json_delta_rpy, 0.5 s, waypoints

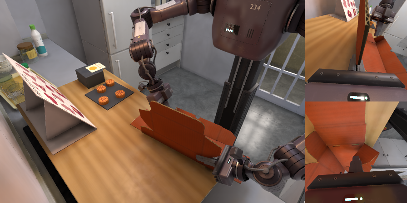R 472 -61 152, -9 52 -85, -98 -20 -1, 0. L 548 148 141, 9 -91 -41, -97 -18 18, 2. Camera 938 313 711, -54 -55 -64, -71 70 -1

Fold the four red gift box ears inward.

{"right": {"position": {"x": 93.4, "y": -57.6, "z": 13.0}, "rotation": {"roll": 15.4, "pitch": 3.9, "yaw": 1.0}}, "left": {"position": {"x": 0.7, "y": -1.1, "z": -0.4}, "rotation": {"roll": 0.1, "pitch": -0.3, "yaw": 0.1}, "grip": 0.00}}
